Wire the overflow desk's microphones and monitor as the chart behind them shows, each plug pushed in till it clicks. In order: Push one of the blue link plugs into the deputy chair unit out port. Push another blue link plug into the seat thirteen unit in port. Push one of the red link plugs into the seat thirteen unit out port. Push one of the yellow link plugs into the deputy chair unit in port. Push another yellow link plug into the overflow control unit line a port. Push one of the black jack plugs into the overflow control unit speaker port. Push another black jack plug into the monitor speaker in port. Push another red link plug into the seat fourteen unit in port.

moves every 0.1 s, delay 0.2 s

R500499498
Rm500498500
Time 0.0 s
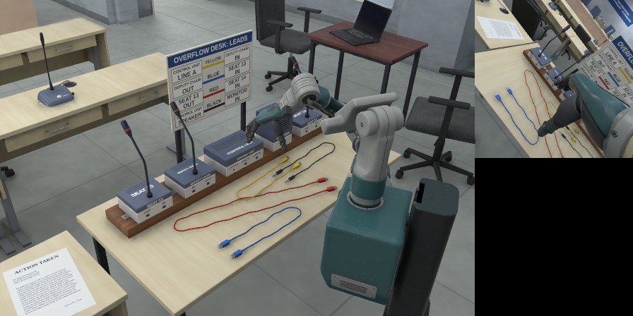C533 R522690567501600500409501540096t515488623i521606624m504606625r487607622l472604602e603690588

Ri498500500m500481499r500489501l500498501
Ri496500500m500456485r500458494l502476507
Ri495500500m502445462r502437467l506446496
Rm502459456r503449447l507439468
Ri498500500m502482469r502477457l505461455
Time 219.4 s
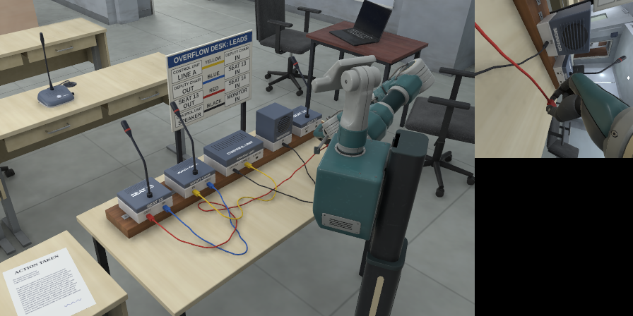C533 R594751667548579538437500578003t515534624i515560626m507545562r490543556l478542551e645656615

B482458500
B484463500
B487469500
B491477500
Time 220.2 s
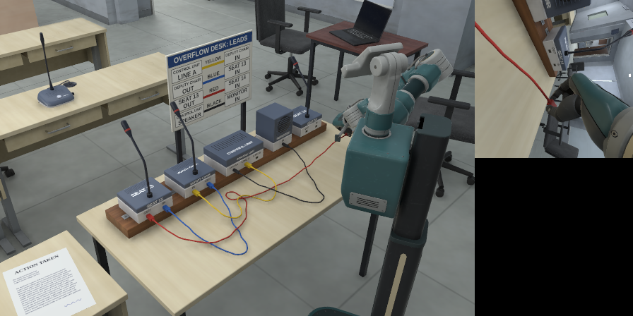C533 R615751687547579538437500578003t515534624i515560626m507545562r490543556l478542551e668655637

hold
hold
hold
hold
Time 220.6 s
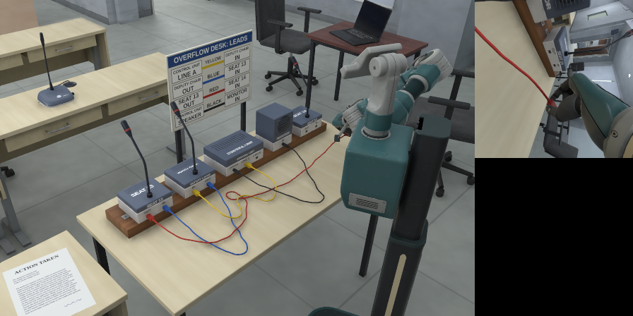C533 R615751687548579539437500578003t515534624i515560626m507545562r490543556l478542551e668655637

Rt501514496
hold
hold
R496501510500492500500t501516495i503484494
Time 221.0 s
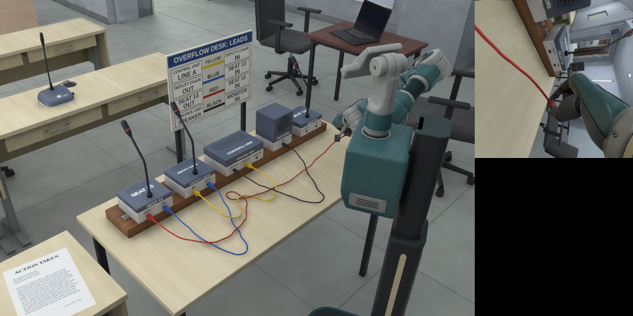C533 R615751687548579538437500578004t515534624i516559626m507545562r490543556l478542551e668656637

R493502520499485500500i503483494
R492501525499480500500t501518494i503482493
R493501523499480500500t502522492i504478491
R495501519500480500500t503525490i505475489
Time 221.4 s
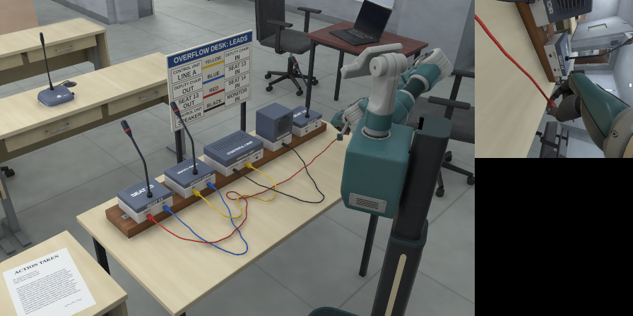C533 R613752692542580543428501569003t515534624i516559626m507545562r490543556l478542551e668655637

R496501515500480500500t503528488i503472487
R497500511500480500500t506530487i501469484
R498499509500480500500t508533484i506467482
R498499507501480500500
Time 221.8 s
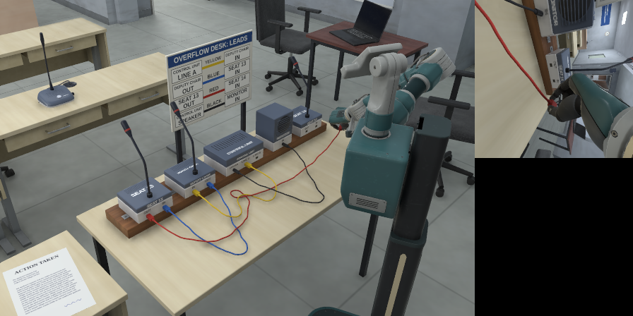C533 R610753700528580553411501546002t512535624i517559626m507545562r490543556l478542551e669654635

R499500506501480500500
R499500505500480500500t508532485
R500499505500480500500
R500499506500480500500
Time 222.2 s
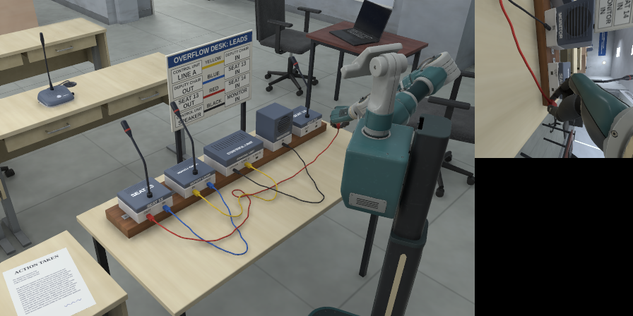C533 R609753704513579560402501520002t513535624i516559626m507545562r490543556l478542551e673656633

R500500506500480500500t506530486i506470485
R499500506500480500500t506533484i507467483
R499500506500480500500t504530486i506470485
R499500507500480500500t503527488i505473487
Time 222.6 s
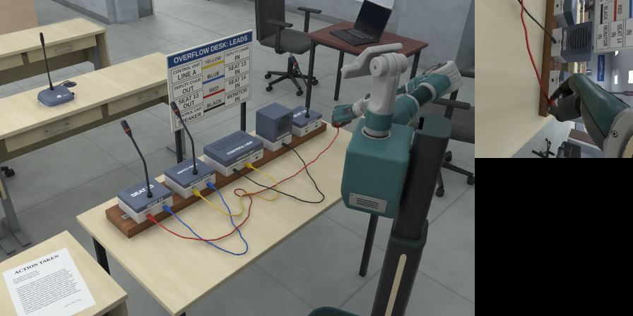C533 R609753706495579561400501492002t516535624i516559626m507545562r490543556l478542551e677663630

R499500508500480500500t501520493i504480492r500501499
R499500509500480500500t500516494i502484494
R499500509500481500500t500516495
R498500509500481500500i501483494
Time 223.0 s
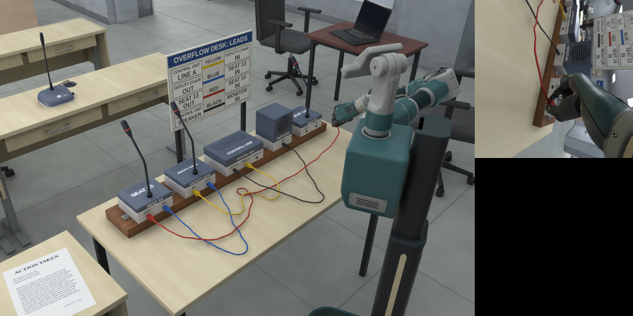C533 R608753709478579557407500464003t517535624i518559626m507545562r490543556l478542551e677670632

R497500510500481500500
R496500511500482500500
R493500512500485500500
R489501513500490500500
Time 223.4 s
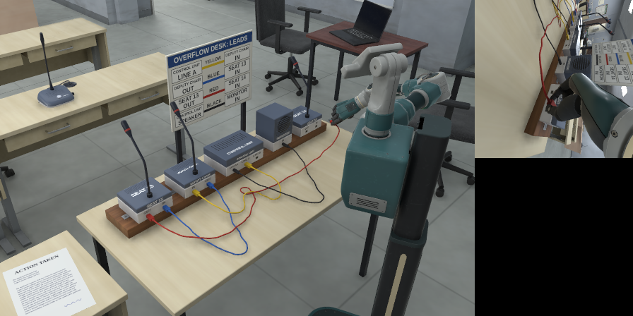C533 R607753713463579550419500441003t517535625i515560626m507545562r490544555l478542551e673676639

R487501514500495500500
R490501509
R496500503500500499500
hold
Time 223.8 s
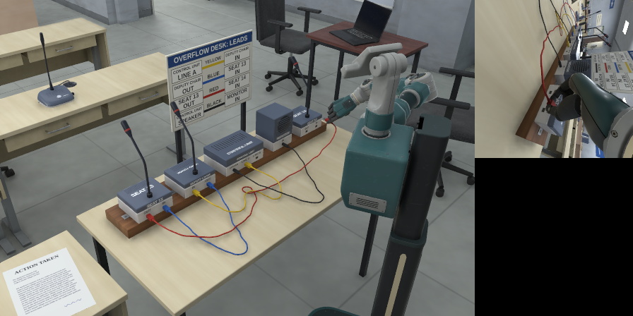C533 R603753719457579544428499431003t517535625i515560626m507545562r490544555l478542551e665679646

hold
hold
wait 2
Rt499515494i503482493
R498506500499498499500
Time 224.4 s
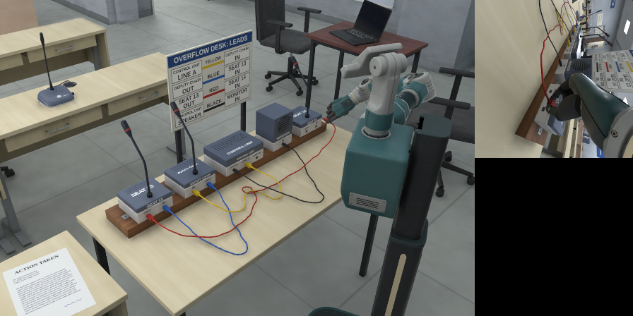C533 R603754719458579544427500431003t517535625i515560626m507545562r490544555l478542551e664680647

R494524502497494496500
R489535504495491494500
R487528506496492495500t501518494i503482493
R489513506
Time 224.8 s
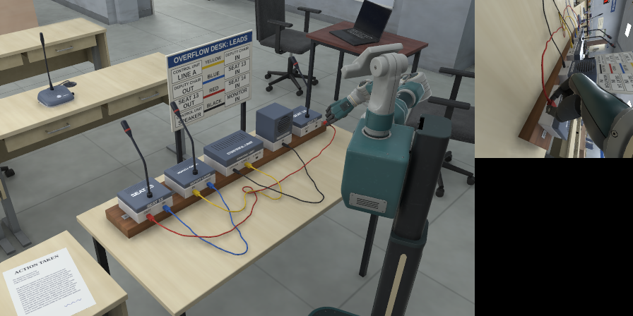C533 R602760720458581540431500428003t515534624i516559626m507545562r490544555l478542551e661681650

R493503503500499499500t501517495i503483494
R496499501
R499499500
hold
